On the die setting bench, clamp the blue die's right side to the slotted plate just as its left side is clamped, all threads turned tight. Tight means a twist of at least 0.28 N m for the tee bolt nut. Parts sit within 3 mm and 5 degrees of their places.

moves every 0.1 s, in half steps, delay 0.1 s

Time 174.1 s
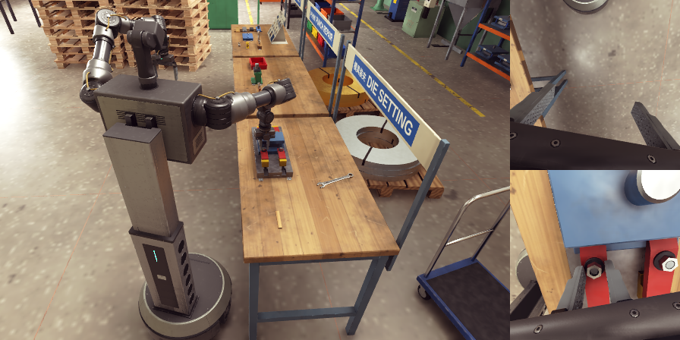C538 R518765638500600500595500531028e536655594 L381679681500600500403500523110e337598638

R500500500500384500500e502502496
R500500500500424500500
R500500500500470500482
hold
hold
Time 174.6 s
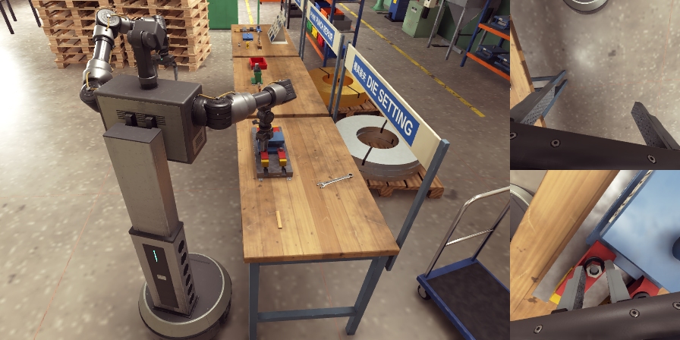C538 R518765638500600500556500583028e536655594 L381679681500600500403500523110e337598638

hold
hold
hold
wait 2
R500500498500548500500
R500500498500598500500
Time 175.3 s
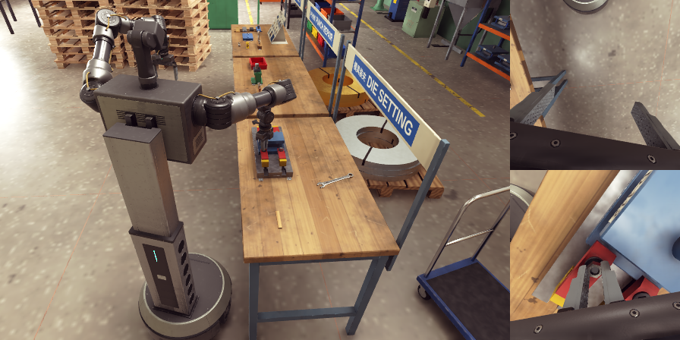C538 R518765638500600500556500583018e536655594 L381679681500600500403500523110e337598638

R500500498500622500500
R498500498500622500500
R498500500500622500500
R498500500500622500500
R498500500500622500500
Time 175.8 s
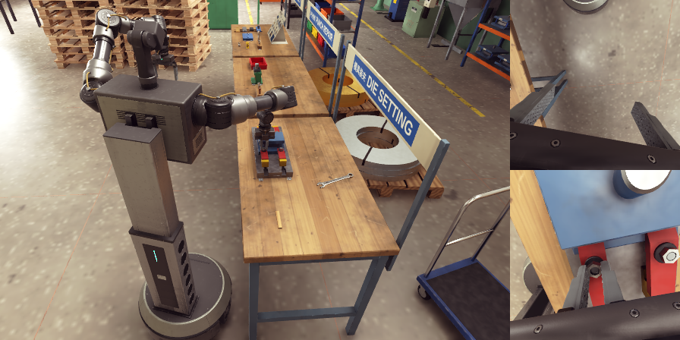C538 R518765637500600500600500499018e538662591 L381679681500600500403500523110e337598638

R498500500500622500500
R500500500500622500500e502518492
R500500500500624500500
R500500500500624500500
R500500500500624500500
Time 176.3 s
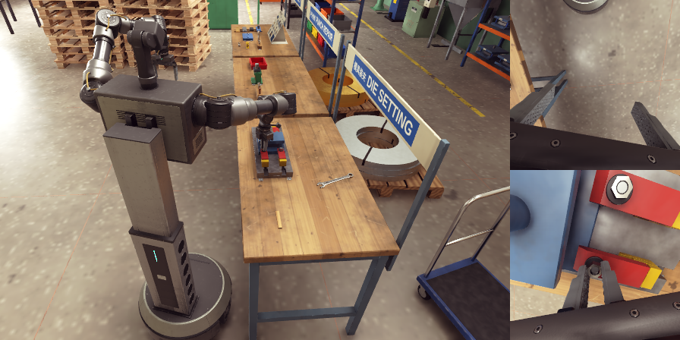C538 R518765637500600500546500411018e539667588 L381679681500600500403500523110e337598638

R502500500500622500500
R502500500500622500500
R502500500500622498500e498512496
R502500502500624498500e498500502
R500500502500622498500
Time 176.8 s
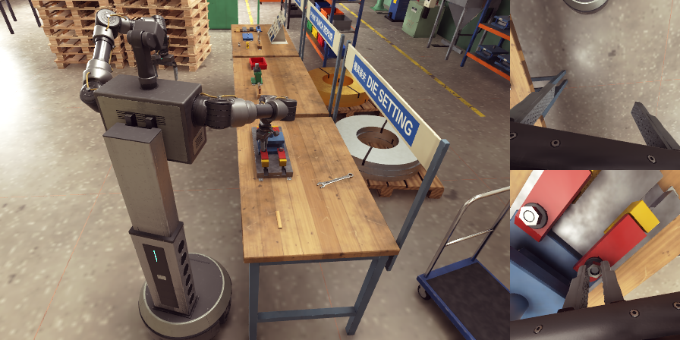C538 R518765638500600500442500418018e539673586 L381679681500600500403500523110e337598638

R502500502500622500500e500498502
R502500500500622500500
R502500500500624500500e502494498
R502500498500624498500
R502500500500620498500
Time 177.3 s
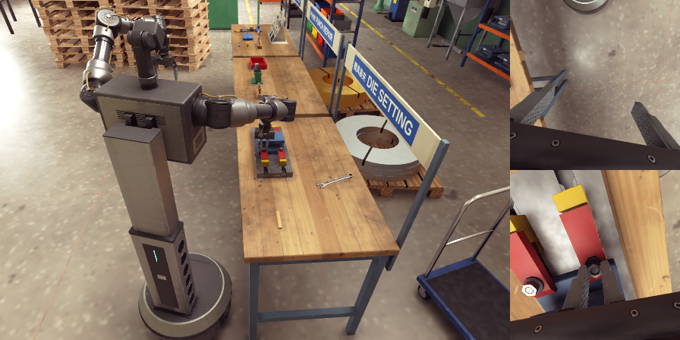C538 R518765638499600500401499514018e539673586 L381679681500600500403500523110e337598638

R502500498500606498500e500514494
R502500500500588498500
R502500500500578498500e496526490
R502500500500552500500
R502500498502522500510
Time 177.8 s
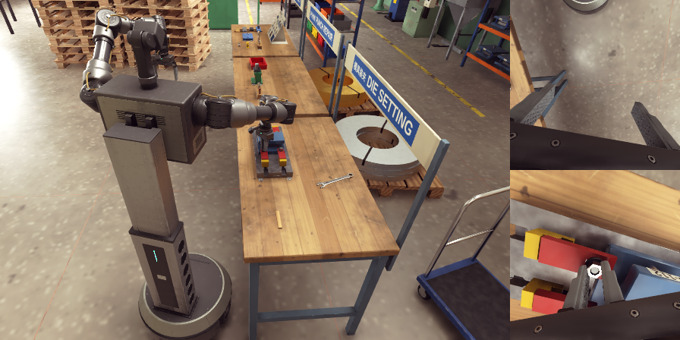C538 R518765638500600499453500588018e538679584 L381679681500600500403500523110e337598638

hold
hold
hold
R498500500500494500500
R498500500500456500500e502484506
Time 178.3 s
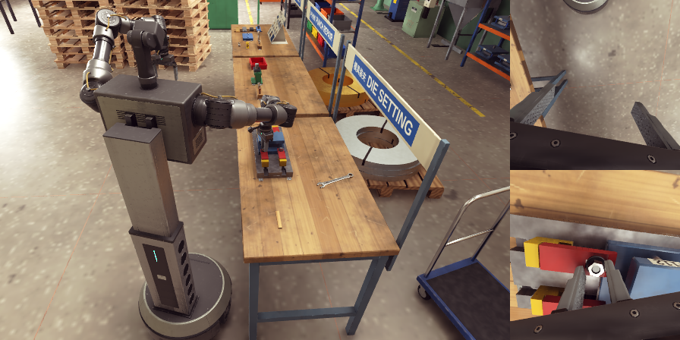C538 R519765637500600500457500590028e539679584 L381679681500600500403500523110e337598638

R498500500500410500500
R500498500500384500500e504462514
R500500500500378500500
R500498500500376500500e502468512
R498500498500376500500
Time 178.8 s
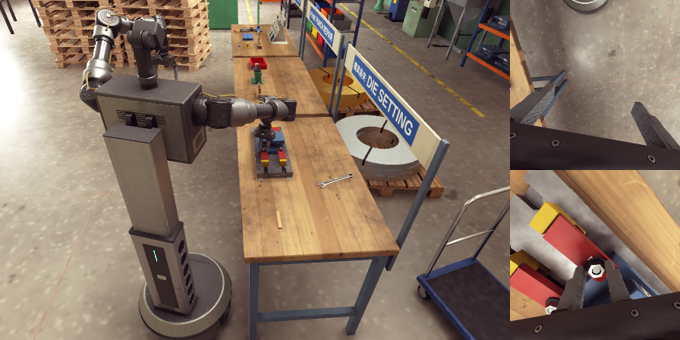C538 R519765638500600500407500538028e539672586 L381679681500600500403500523110e337598638

R500498500500378500500
R500498500500378500500
R498500500500376500500
R498500500500378500500
R500500500500378500500
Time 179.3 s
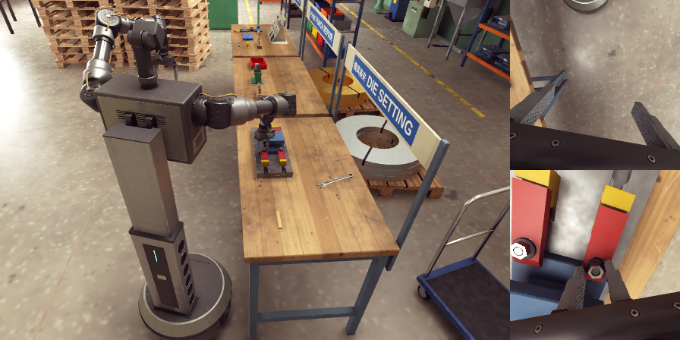C538 R518765638500600500424500435028e539667588 L381679681500600500403500523110e337598638

R500498500500376500500
R500498500500376500500e496472512
R498500500500376500500
R500500500500378500500
R500500498500376500500
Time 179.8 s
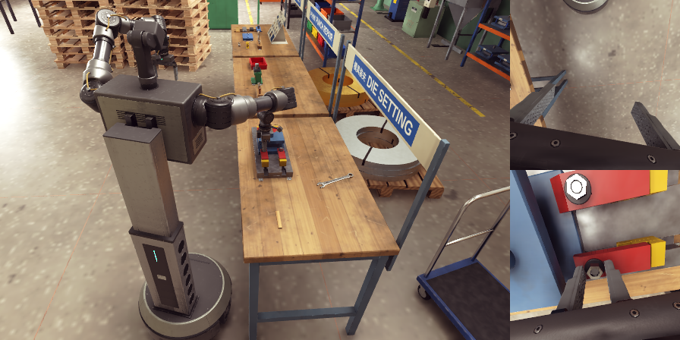C538 R518765638500600500522500403028e538662591 L381679681500600500403500523110e337598638

R500498500500378500500e492470512
R500500500500378500500
R500498500500378500500e494482508
R500500500500378500500
R500500500500376500500e500498500
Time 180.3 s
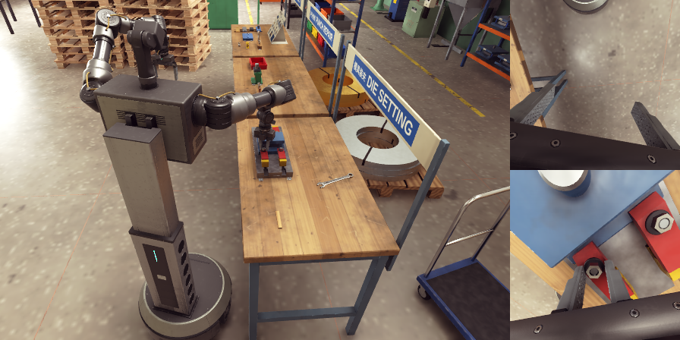C538 R518765637500600500597500475028e536656594 L381679681500600500403500523110e337598638

R500500500500376502500e502502498
R500500498500376502500e504504496
R500498500500382500500
R500500500500420500500
R498500500500466500482
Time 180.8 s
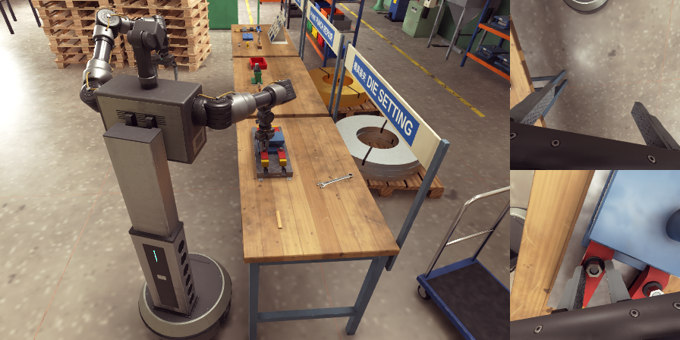C538 R518765637500600500562500579028e536654595 L381679681500600500403500523110e337598638

hold
hold
hold
hold
hold
R500500500500550500500
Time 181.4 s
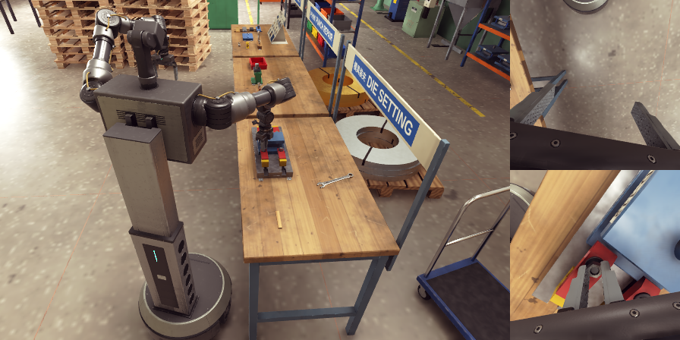C538 R518765637500600500556500583018e535654595 L381679681500600500403500523110e337598638

R500500500500598500500
R500500498500622500500
R500500498500622500500
R500500498500624500500
R500500498500624498500
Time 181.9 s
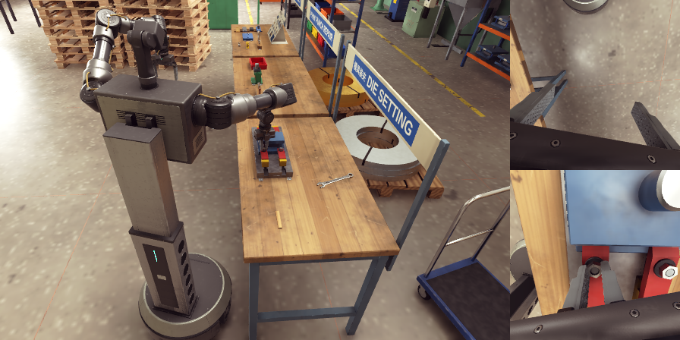C538 R518765637499600500598501522018e538659592 L381679681500600500403500523110e337598638

R500500500500624498500
R500500500500624498500
R500500500500622500500
R500500500500622500500
R502500500500622500500e500516496
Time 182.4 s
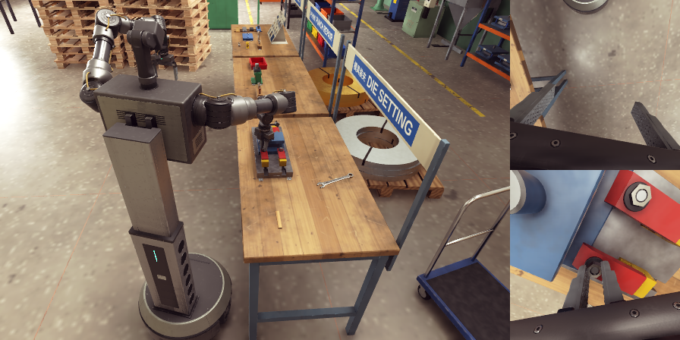C538 R518765637500600500564500423018e539666589 L381679681500600500403500523110e337598638

R502500500500624498500
R502500500500624498500
R500500502500622500500
R500500502500622500500
R502500500500624500500e498508500
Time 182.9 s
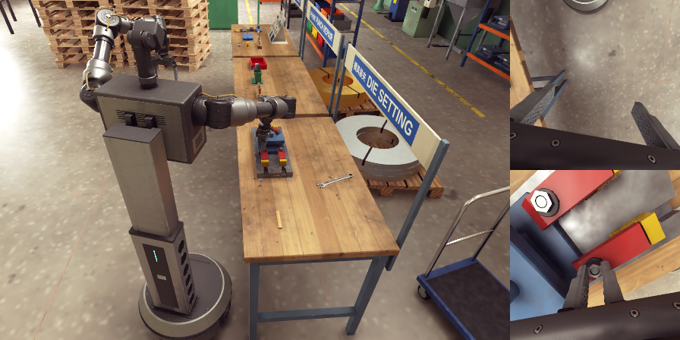C538 R518765638500600500462500408018e539672587 L381679681500600500403500523110e337598638

R502500500500622500500
R502500500500622500500e500502500
R502500500500624498500e500500500
R502500500500624498500e500498500
R502500500500624498500e500498500
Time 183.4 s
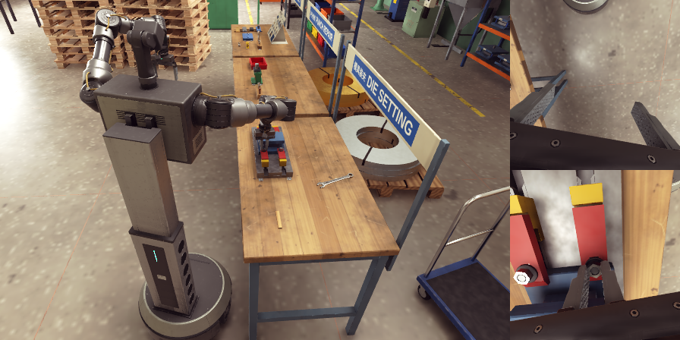C538 R518765638499600500400499491018e539673586 L381679681500600500403500523110e337598638

R502500500500620498500
R502500500500604498500
R502500498500586500500
R502500500502576500500e498524492
R502500500502554498500e496528490
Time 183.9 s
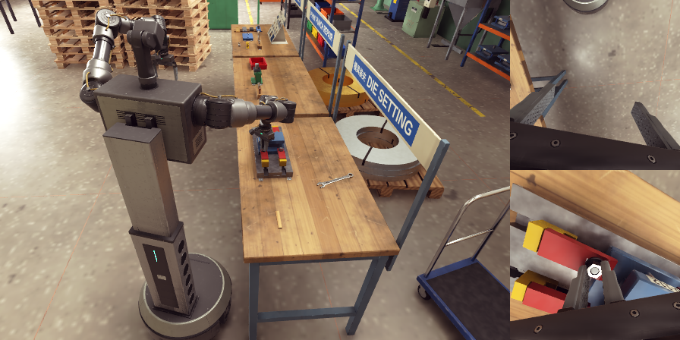C538 R518766638500600499436500577018e538676586 L381679681500600500403500523110e337598638

R502500498500524498510
hold
R500500500500500500500
hold
R500500500500498500500
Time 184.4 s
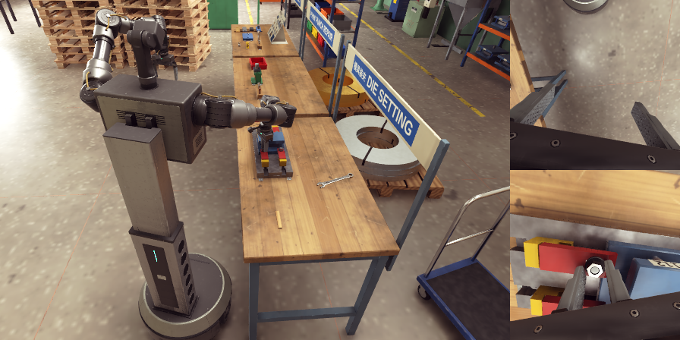C538 R519766637500600500456500590028e538679584 L381679681500600500403500523110e337598638

R500500500500464500500e502484508
R498498500500418500500
R498498500500388500500
R498500498500380500500e504476508
R500500500500378500500
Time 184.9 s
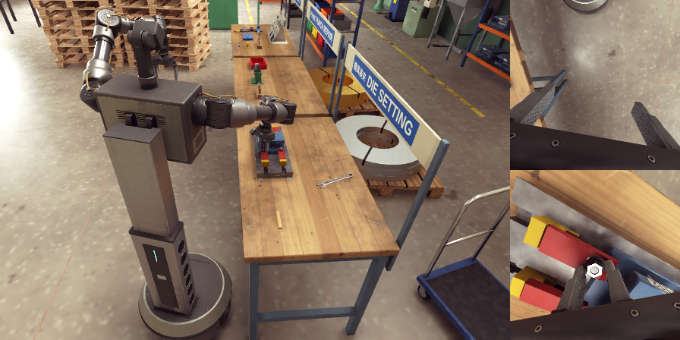C538 R518766638500600500420500560028e539676585 L381679681500600500403500523110e337598638

R500498500500376500500
R498500500500378500500
R500500500500376500500
R500500498500378500500e500476510
R500498500500376500500
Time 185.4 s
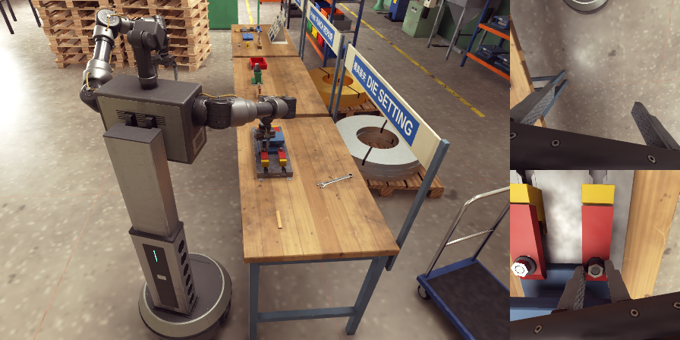C538 R518766638500600500410500457028e539671587 L381679681500600500403500523110e337598638

R500498500500378500500
R498500500500376500500
R498500498500376500500
R500500500500378500500
R500498500500378500500
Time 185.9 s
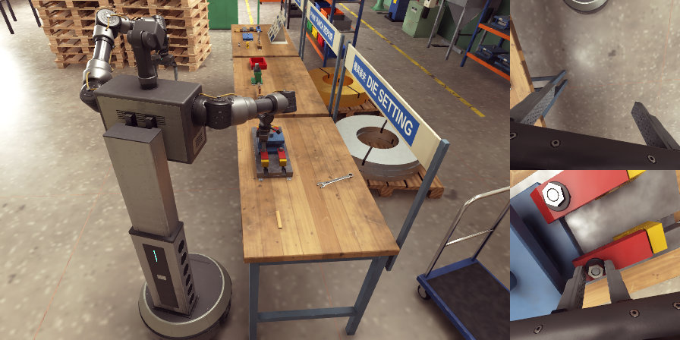C538 R518766637500600500497500400028e539665589 L381679681500600500403500523110e337598638

R498498500500376500500
R500500500500376500500
R500500500500378500500e492474514
R500500500500376500500
R498498500500378500500
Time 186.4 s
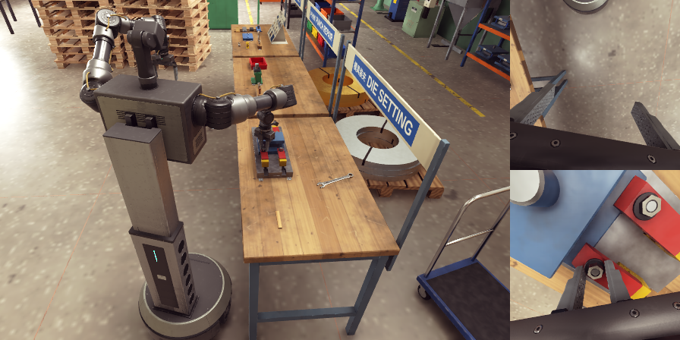C538 R518766638500600500587500451028e537659592 L381679681500600500403500523110e337598638

R500500500500378500500
R500498500500378500500e498496504
R500500498500378500500
R500500498500378500500e502502498
R500500500500412500500
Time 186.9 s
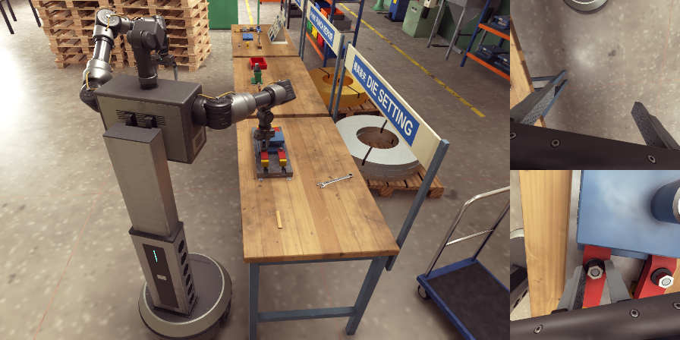C538 R518766637500600500584500554028e536656594 L381679681500600500403500523110e337598638

R500500500500458500472
hold
hold
hold
hold
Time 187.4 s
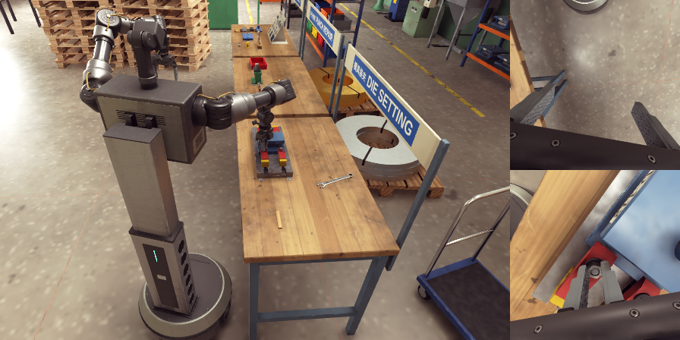C538 R518766638500600500556500583018e536656594 L381679681500600500403500523110e337598638

R500500500500488500500e502504496
R500498500500472500500
R500496500500472500500e504502494
R500490500
R500490500500496500500
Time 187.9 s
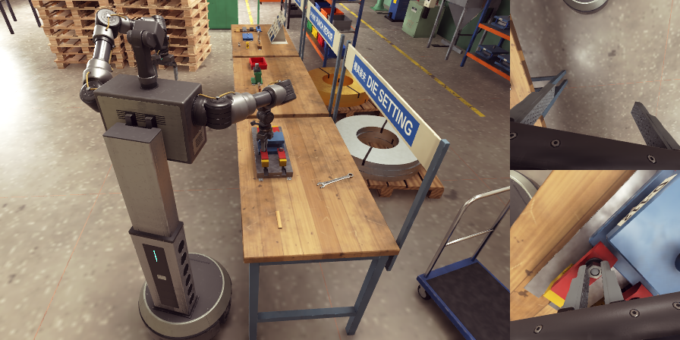C538 R518765637500600500543500590018e536656594 L381679681500600500403500523110e337598638

hold
hold
hold
R500490500500548500500
R500490500500596500500
R500490500500618500500
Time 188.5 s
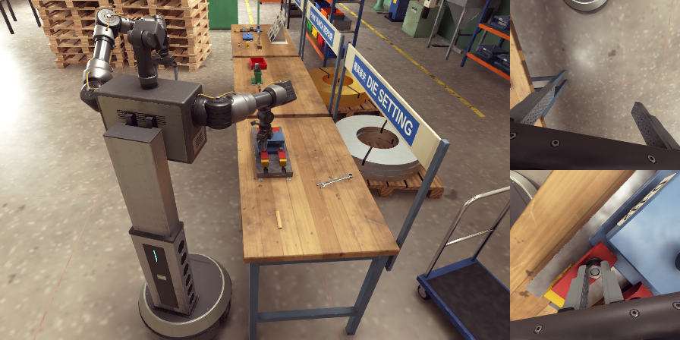C538 R518765637500600500552500585018e537657593 L381679681500600500403500523110e337598638

R500490500500620498500
R500490500502620498500
R500490500502622498500
R500490500502622500500e508514488
R500490500502622500500e506510492
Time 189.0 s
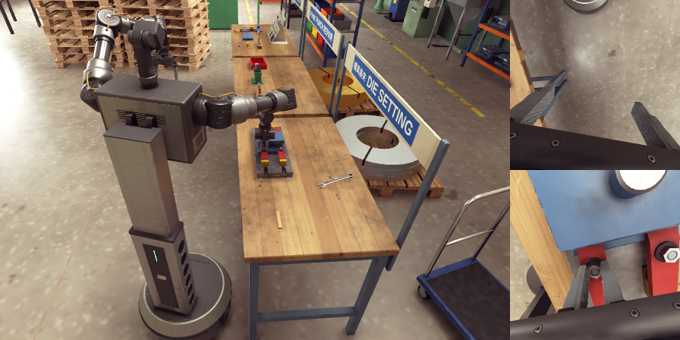C538 R518765637500600499600500496018e539664590 L381679681500600500403500523110e337598638

R500490500500620498500e502514494
R500490500500622498500e502518492
R500490500502622498500
R500490500502620498500
R500490500502620500500
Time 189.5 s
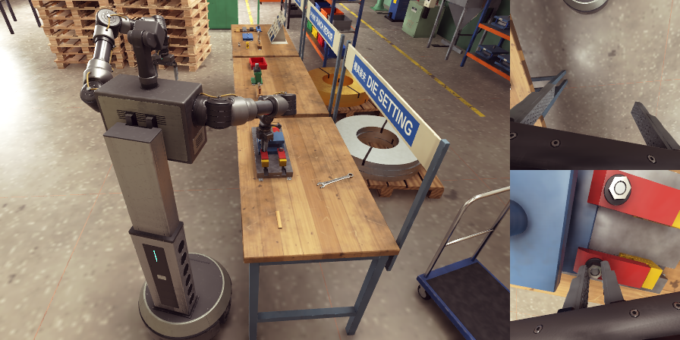C538 R518765637500600499544500410018e539669588 L381679681500600500403500523110e337598638

R500490500500616500500
R500490500500600500500
R500490500500580498500e500502498
R500490500502570500500e504488502
R500492500502568500500e504488500
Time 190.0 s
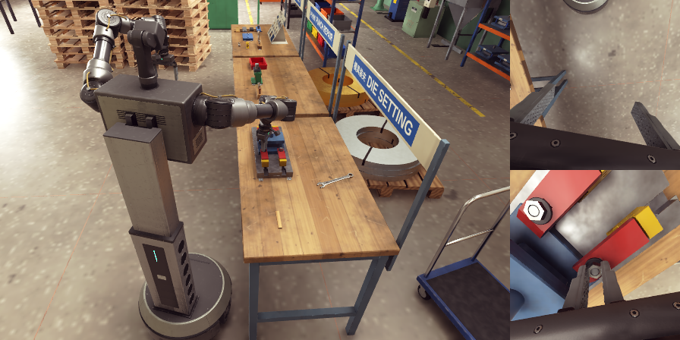C538 R518765637500600499454499411018e539673586 L381679681500600500403500523110e337598638

R500492500500568500500
R500492500500568498500
R500492500500566498500e502494500
R500492500500566500500e504490500
R500492500502568500500
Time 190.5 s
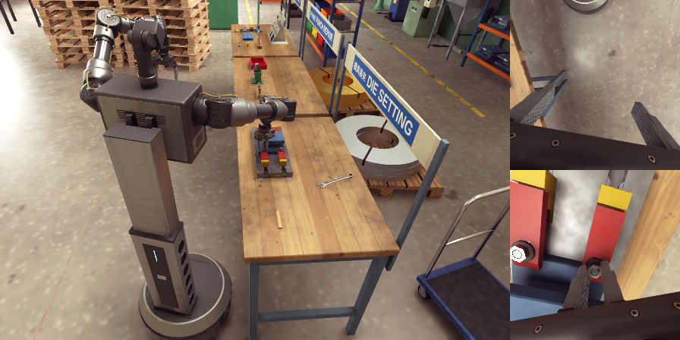C538 R518765637500600499412500452018e539673586 L381679681500600500403500523110e337598638

R498498498500492500500
hold
R500500498
hold
hold
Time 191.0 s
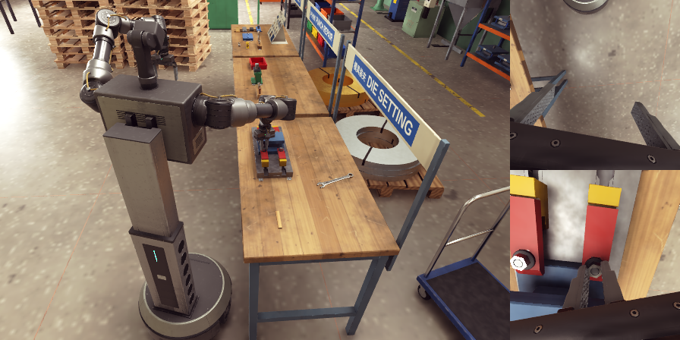C538 R518765637500600500409500459018e539672586 L381679681500600500403500523110e337598638

R500500498500520500500
R500500498502536498500
R500500498500530498500
R498500500500514500500
hold
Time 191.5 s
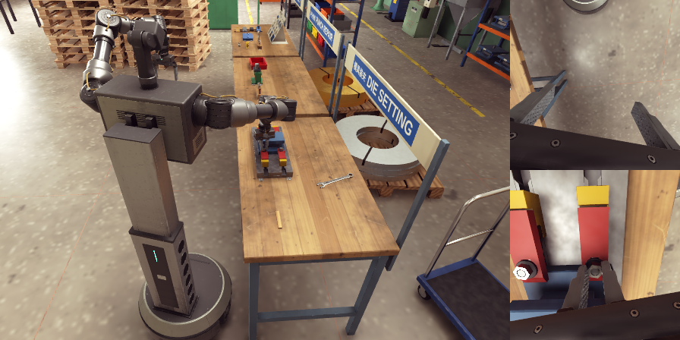C538 R518765637501600500404500473019e539673586 L381679681500600500403500523110e337598638

hold
R498500500500502500513
hold
hold
hold
R500500500
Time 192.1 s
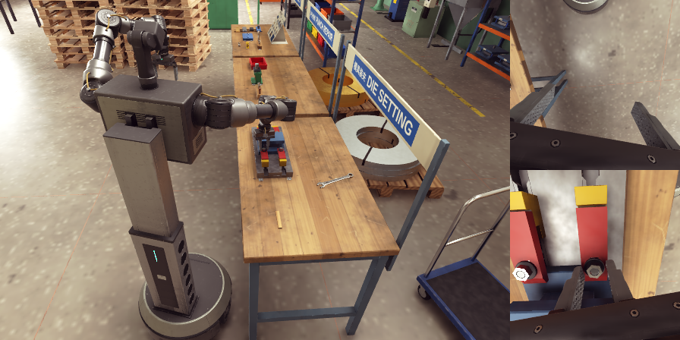C538 R518765637500600500403500474032e539673586 L381679681500600500403500523110e337598638

hold
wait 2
R502480498e506484500
R504458494500500500506e516460496
R512434484e528432490
R521424470500500500514e536418481
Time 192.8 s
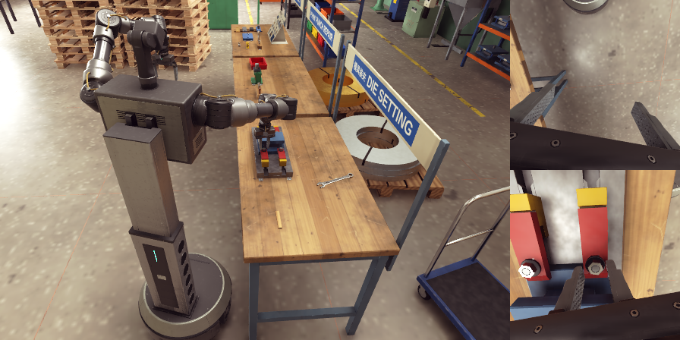C538 R519762637501600500403501475032e540670586 L381679681500600500403500523110e337598638

R531424459e543426463
R535436451500500500504e541436457
R531452457e533454461
R521468470e520466472
R510484484498500502500e510480486
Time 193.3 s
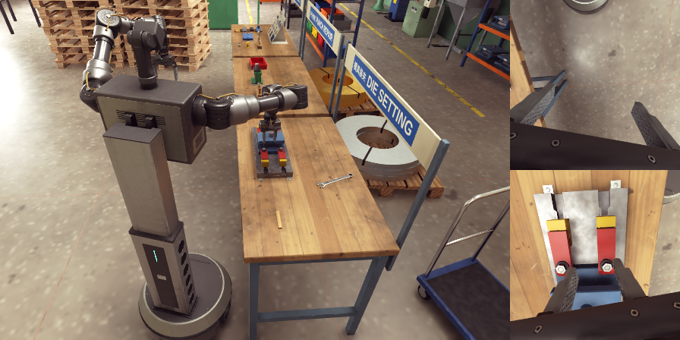C538 R525745627501600501403501475050e550653577 L381679681500600500403500523110e337598638

hold
hold
hold
hold
hold
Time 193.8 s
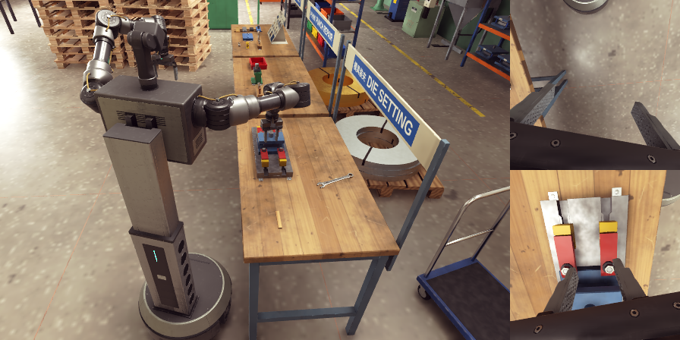C538 R527743626500600500403500475050e551650575 L381679681500600500403500523110e337598637

R500500500
hold
hold
hold
hold
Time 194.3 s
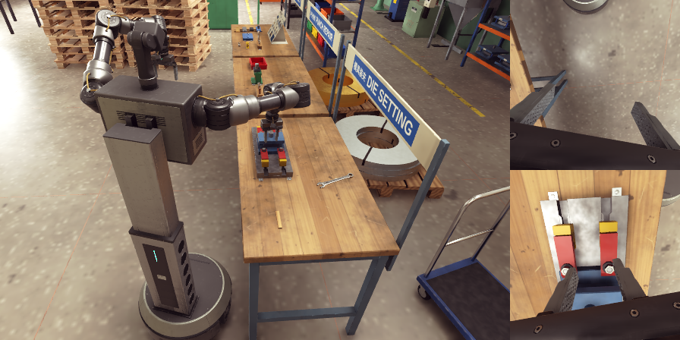C538 R527743626500600500403500475050e551650576 L381679681500600500403500523110e337598637

hold
hold
hold
hold
hold
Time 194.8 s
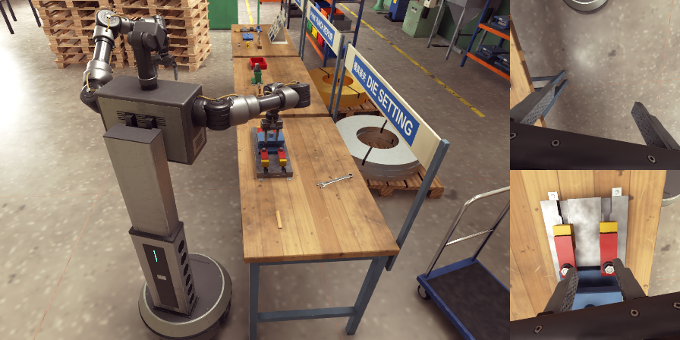C538 R527743625500600500403500475050e551650576 L381679681500600500403500523110e337598637

hold
hold
hold
hold
hold
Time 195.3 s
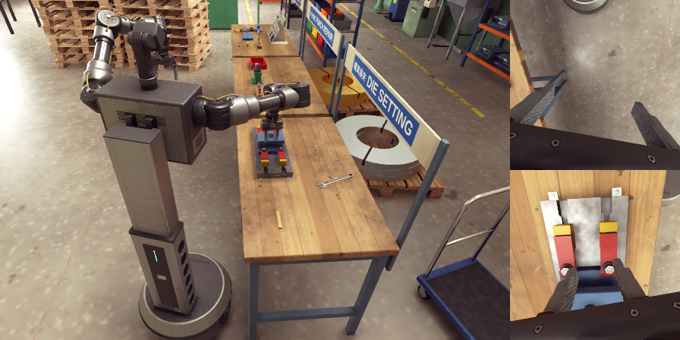C538 R527743626500600500403500475050e551650576 L381679681500600500403500523110e337598637

done
